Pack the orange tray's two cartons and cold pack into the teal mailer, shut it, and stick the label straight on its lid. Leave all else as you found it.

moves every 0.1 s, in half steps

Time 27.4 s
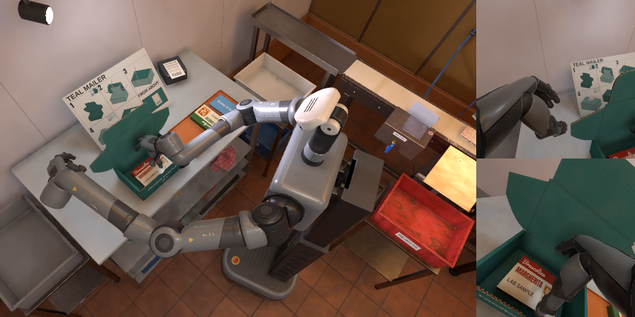C560 R433786420492600498421495561096t517483620i529609622m506612622r482611619e532750457 L376754389522583551580515442040t517481624i526425625m506425625r485424621e467723317

R600480566500454500500
R606492577501450498500e621494609
R601502583501446498500e631474604
R594508588499444497500
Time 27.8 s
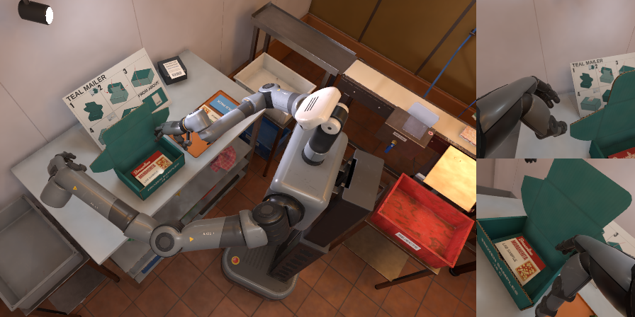C560 R455783436493600495404494528096t517481619i529610622m506613621r481612618e558749480 L376753390522584551580515442040t517481624i526425625m506425625r485424621e467723317

R586516593499442497500
R581522597499438497500 L499500497
R575526600498438499500
R568528600500442500500
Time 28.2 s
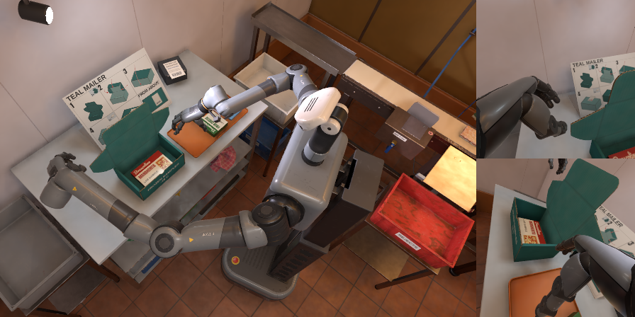C560 R472787456497600493402496482096t517481619i529610622m506613621r481612618e582734494 L376753390522584551580515442040t517481624i526425625m506425625r485424621e467723317

R560530598500446500500 L499500502
R553532594501448498500
R549534596501446498500
R551540600499442497500
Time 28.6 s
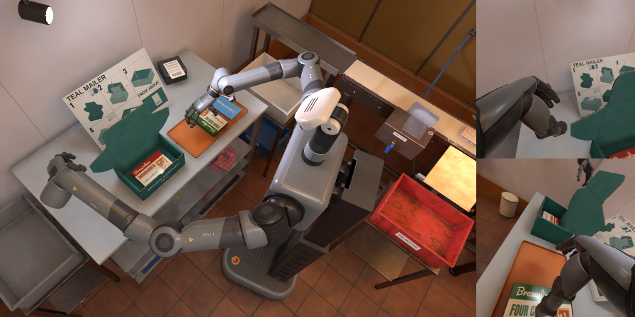C560 R485794477500600493417496444096t517481619i529610622m506613621r481612618e589723496 L376753390521583551580515442040t517481624i526425625m506425625r485424621e467723317

R549538591498442499500
R532524555497464501500
hold
hold
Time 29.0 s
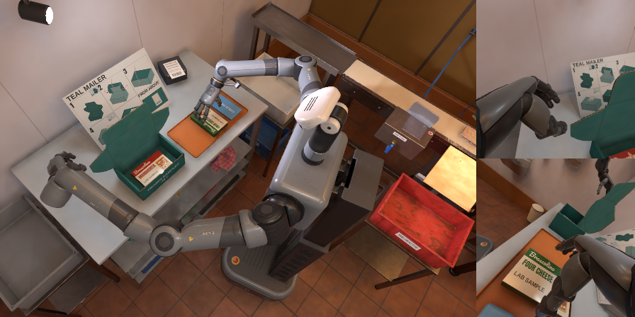C560 R492799489502600492436495424096t517481619i529610622m506613621r481612618e586727496 L376753390521584551580515442040t517481624i526425625m506425625r485424621e467723317

hold
R500508500
R497518501501500498500
R497534498
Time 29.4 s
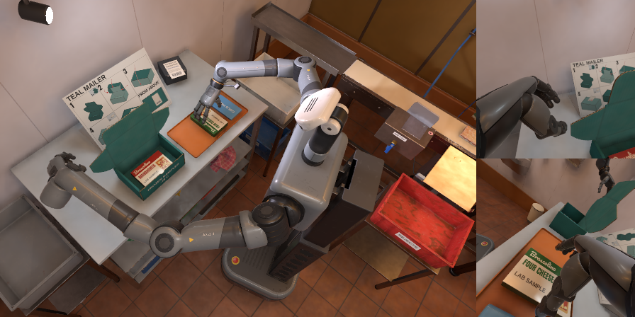C560 R491801489502600492435496424096t517481619i529610622m506613621r481612618e586728496 L376753390521584551580515442040t517481624i526425625m506425625r485424621e467723317

R496544495
R498550496
R499546497t500504502i499494502m500498501r500496502
R499530497t500510504i499488503m500492503r501491503
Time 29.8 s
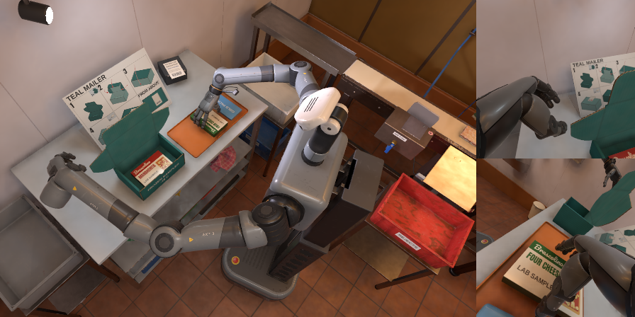C560 R491811488503600492435496424096t517482619i529608623m506613621r482612619e583733494 L376753390521584551580515442040t517481624i526425625m506425625r485424621e467723317

R498512499t500513504i499487502m500488503r501487502
R500504500t500507502i500498500m500489502r501489501
Rt500501500i500502499m500490501r501489500
Rt500499499i500501500m500499500r500499500
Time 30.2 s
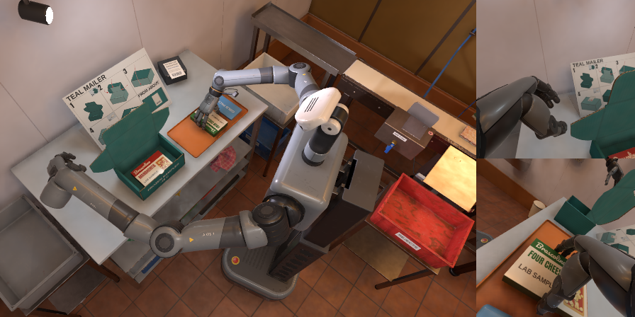C560 R491813488503600493435496424096t517485621i529602624m506601624r483600621e583734494 L376753390521584551580515442040t517481624i526425625m506425625r485424621e467723317

Rt500514504i499490503m500497501r500497501
Rt500531505i499480503m500494501r500495501
Rt501543504i498475502m500489500
Ri498477502m500489500
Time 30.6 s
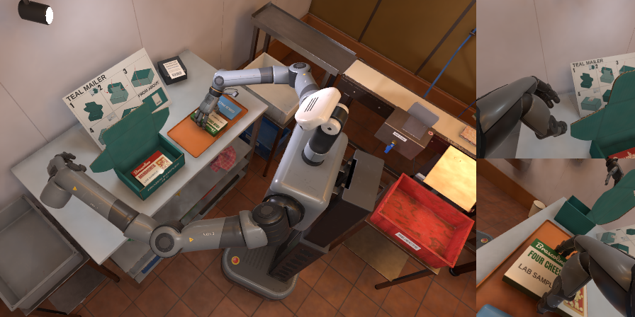C560 R491812488503600493435496424096t517487622i528600625m506600625r483600621e583734494 L376753390521584551580515442040t517481624i526425625m506425625r485424621e467723317

Rr500493501
Rt501539503
hold
hold
R498492499
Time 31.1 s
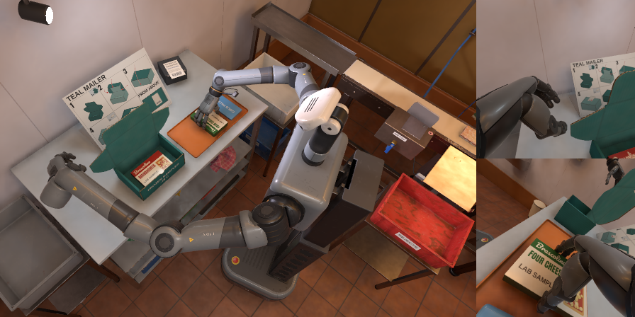C560 R491812488503600493435497424096t516487622i528599625m506600625r483600621e583734494 L376753390521584551580515442040t517481624i526425625m506425625r485424621e467723317

R498478499
R498456496497502501500
R494436487500508500500e514462511
R482426456500524500500e520452513
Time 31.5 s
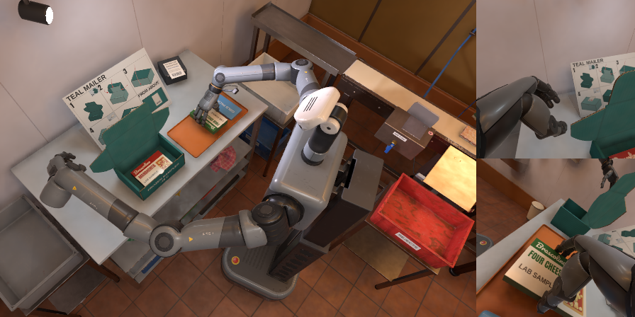C560 R490804487503600493433496426096t516488622i528599625m506600625r483600621e585729495 L376754390522584551580515442040t517481624i526425625m506425625r485424621e467723317

R471428426500542500500
R463436411500550500500
R457442410499550502500t503540503r500493501
R449450403499552502500e490524496
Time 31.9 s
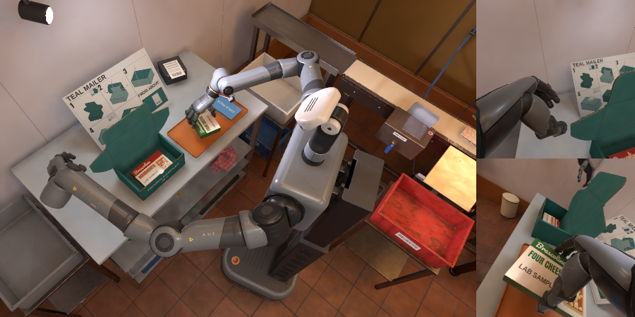C560 R482790469501600493412498453096t516488622i528599625m506600625r483600621e588721497 L376753390522583551580515442040t517481624i526425625m506425625r485424621e467723317

R444458400499554502500e471564487
R434466401499556502500
R424472402499560502500
R415482401501562503500
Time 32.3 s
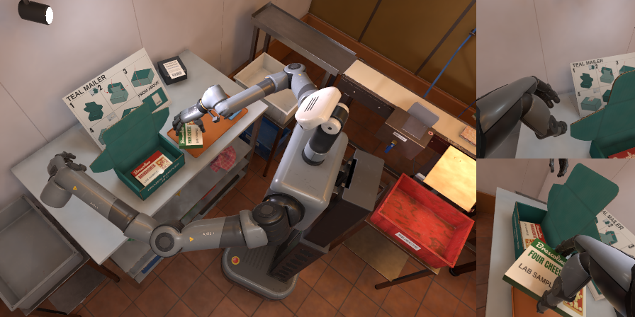C560 R468783448498600493400497494096t517488622i528600625m506600625r483600621e575738492 L376753390521584551580515442040t517481624i526425625m506425625r485424621e467723317

R409492407501560503500
R403498410501560503500
R398502414502560501500e361530398
R395504419500558500500e365506387
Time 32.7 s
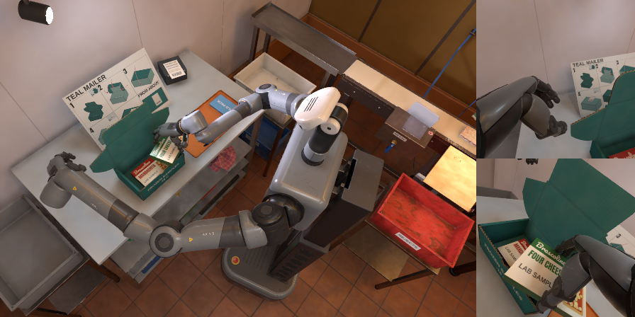C560 R447782428494600495408496539096t517488622i528600625m506600625r483600621e546750473 L376754390521584551580515442040t517481624i526425625m506425625r485424621e467723317

R393508422500558500500e376492370
R421508442502544501500e412486392
R467502473503520499500 L501500498
R497500498
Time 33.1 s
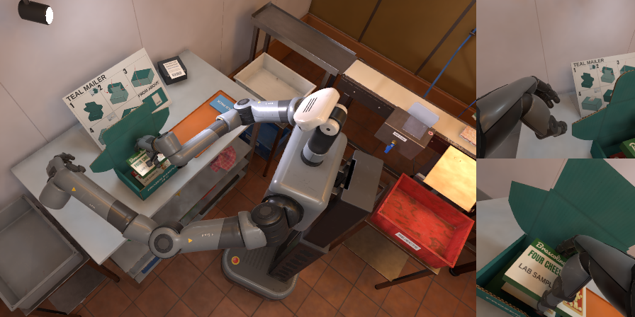C560 R430783416493600498424496565096t517488622i528600625m506600625r483600621e528747453 L375754389522583551580515442040t517481624i526425625m506425625r485424621e467723317

hold
R504500505501500503500
hold
hold
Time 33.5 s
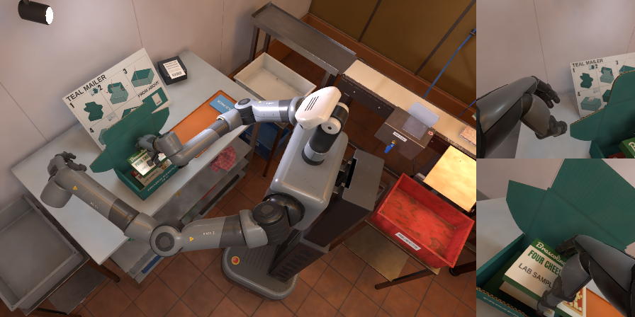C560 R431783417492600498424495565096t517488622i528600625m506600625r483600621e528748453 L376753390521584551580515442040t517481624i526425625m506425625r485424621e467723317

R497508501
R497520505
R496540510
R496560510
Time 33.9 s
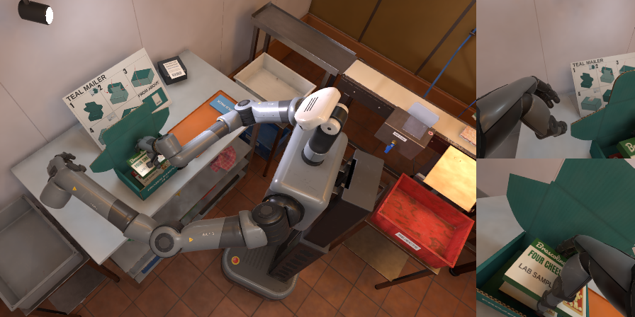C560 R430788418492600498424495565096t517488622i528600625m506600625r483600621e529749452 L376754390521584551580515442040t517481624i526425625m506425625r485424621e467723317

R497574505
R499572502e508516491
R500554500e506512494
R502536501t501527504i499484502m500492500r500495501e503508495
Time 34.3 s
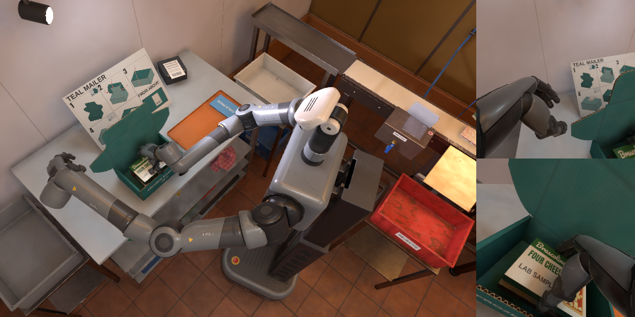C560 R429803419492600498424495565096t517488622i528600625m506600625r483600621e531753450 L376754390522584551580515442040t517481624i526425625m506425625r485424621e467723317

R503520499t500508502i500496501m500498500r500499500
R503508499t500499500i500501500m500501500r500501500
Rt500499500i500501500m500501500r500501500
R500504500t500499500m500501500r500502500
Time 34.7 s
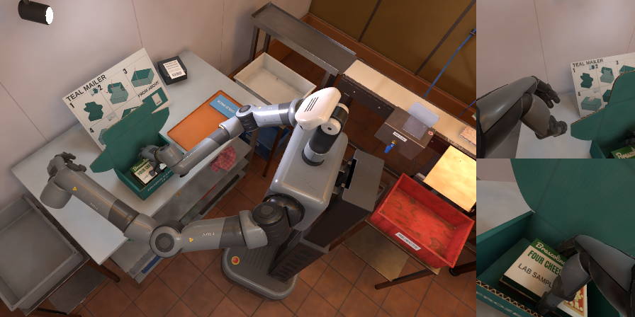C560 R429806419492600498424495565096t517484621i529603624m506602624r483601621e531753450 L376753390521584551580515442040t517481624i526425625m506425625r485424621e467723317

Ri500501500m500502500r500502500
Rt500498499i500504499m500506500r499506500
Rt501500500i501506498m500506500r499506500
Rt500501500
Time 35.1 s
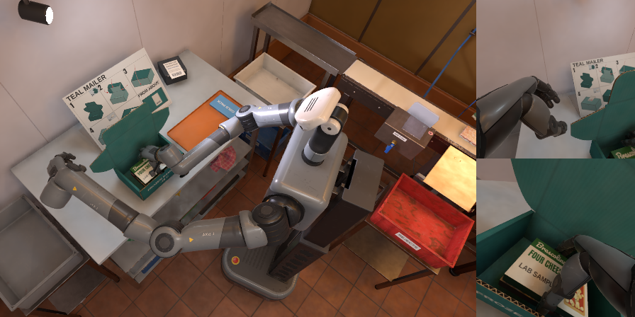C560 R429806419492600498424495565096t517482620i529607623m506607624r482607621e531753450 L376754390521584551580515442040t517481624i526425625m506425625r485424621e467723317

R500496500t500501500i500503498m500503498r500503499
R500482500
R500460500m500502499
R502430501t500501500
